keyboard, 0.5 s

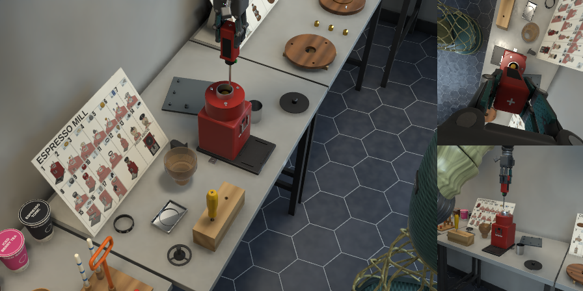R 28 995 1264, 0 100 1, -89 0 46, 42. Base. Camera 1452, 0 75 66, 100 0 0

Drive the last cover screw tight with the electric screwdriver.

> a16 f20 s26 x10
